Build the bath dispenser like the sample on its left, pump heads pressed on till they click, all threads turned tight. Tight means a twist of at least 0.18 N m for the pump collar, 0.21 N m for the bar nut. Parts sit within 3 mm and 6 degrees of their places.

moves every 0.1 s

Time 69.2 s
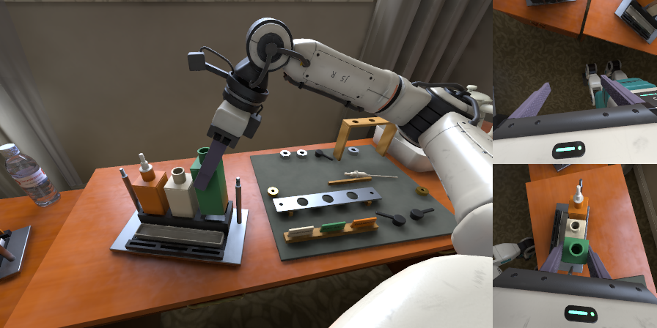C538 R475573333456590497513509599052e575539331 L406519229500600500583500556128e410480160 E466537

R500505500
R500505500
R500506500
R499505501
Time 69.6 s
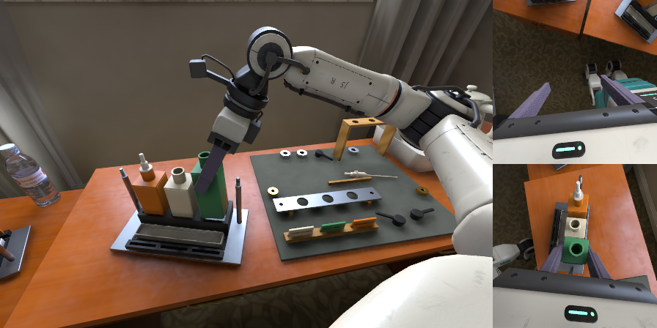C538 R475575333456590497514510599052e576540331 L406519229500600500583500556128e410480160 E466537

R499502502
R498500503
R498500503
R499501502501500501500
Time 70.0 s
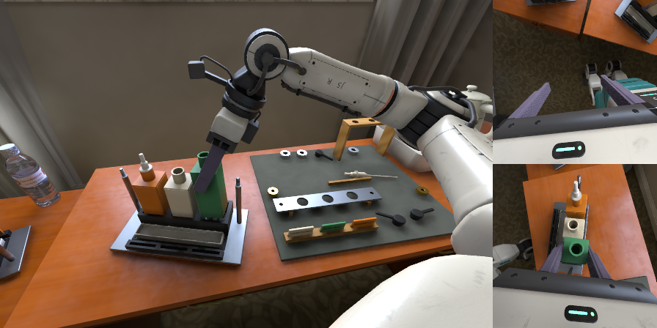C538 R475576334456590497514510599052e575540331 L406519229500600500583500556128e410480160 E466537

R499502500502500502500
R500503499503500503500
R500504499504500503500
R500504499503501503500
